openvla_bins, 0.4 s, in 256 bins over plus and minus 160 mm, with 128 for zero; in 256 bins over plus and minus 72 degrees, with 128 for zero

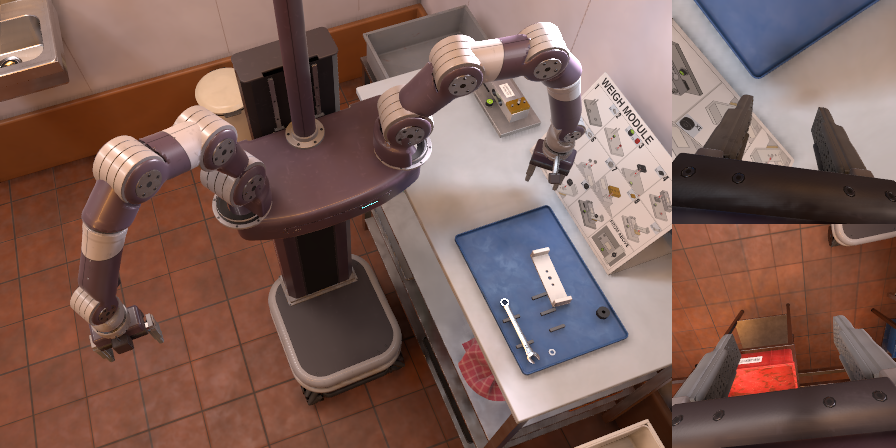R -419 251 1322, 4 50 87, 93 -34 15, 94. L 531 -115 1630, 3 49 87, -91 -34 22, 60. Base. Camera 1496, -4 -50 -87

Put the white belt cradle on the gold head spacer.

128 128 128 128 128 128 255 131 200 103 128 114 105 164 128 128 128
